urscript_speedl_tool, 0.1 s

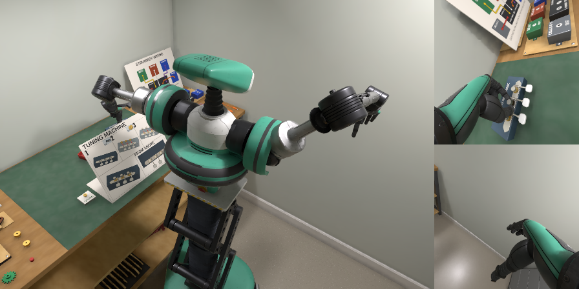R 596 674 988, 0 100 0, 50 0 87, 96, tips 15 -12 123, 21 106 124, 4 106 125, -13 107 122, -28 104 102. L -526 1034 1468, -1 100 -1, 10 -1 -100, 6, tips 15 -32 124, 16 -62 125, 7 -45 64, -10 -42 57, -22 -42 52. Base. Camera 1092, 3 62 78, 100 -5 0

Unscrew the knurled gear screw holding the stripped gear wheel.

speedl(in_tool([0.000, 0.000, 0.000, 0.00, 0.00, 0.00]), a=5) # right
rq_move(0) # right
set_thumb([0.000, 0.000, 0.000]) # right
set_index([0.000, 0.000, 0.000]) # right
set_middle([0.000, 0.000, 0.000]) # right
set_ring([0.000, 0.000, 0.000]) # right
set_little([0.000, 0.000, 0.000]) # right
speedl(in_tool([-0.003, 0.005, -0.006, 0.00, 0.00, 0.00]), a=5) # left
rq_move(240) # left
set_thumb([0.000, 0.000, 0.000]) # left
set_index([0.000, 0.000, 0.000]) # left
set_middle([0.000, 0.000, 0.000]) # left
set_ring([0.000, 0.000, 0.000]) # left
set_little([0.000, 0.000, 0.000]) # left
set_base([0.000, 0.000, 0.00])
